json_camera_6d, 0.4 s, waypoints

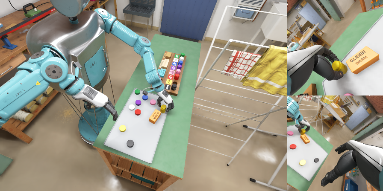R -165 63 569, -5 63 78, 95 27 -17, 96, tips 15 -12 123, 21 106 124, 4 106 125. L 127 74 908, -4 63 78, -87 -41 28, 37, tips 15 -20 124, 24 -72 126, 7 -73 125. Base. Camera 797, 4 -63 -78
{"right": {"position": [-0.165, 0.063, 0.569], "rotation": [0.317, -0.730, 0.605, 0.947, 0.275, -0.166], "gripper": 0.096, "thumb": [0.015, -0.012, 0.123], "index": [0.021, 0.106, 0.124], "middle": [0.004, 0.106, 0.125]}, "left": {"position": [0.127, 0.074, 0.908], "rotation": [-0.492, 0.663, -0.564, -0.869, -0.407, 0.280], "gripper": 0.037, "thumb": [0.015, -0.020, 0.124], "index": [0.024, -0.072, 0.126], "middle": [0.007, -0.073, 0.125]}, "base": [0.000, 0.000, 0.000]}

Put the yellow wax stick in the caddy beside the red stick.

{"right": {"position": [-0.164, 0.063, 0.569], "rotation": [0.317, -0.730, 0.605, 0.947, 0.275, -0.166], "gripper": 0.096, "thumb": [0.015, -0.012, 0.123], "index": [0.021, 0.106, 0.124], "middle": [0.004, 0.106, 0.125]}, "left": {"position": [0.127, 0.075, 0.909], "rotation": [-0.493, 0.652, -0.575, -0.868, -0.407, 0.283], "gripper": 0.028, "thumb": [0.015, -0.022, 0.124], "index": [0.024, -0.067, 0.125], "middle": [0.007, -0.065, 0.125]}, "base": [0.000, 0.000, 0.000]}
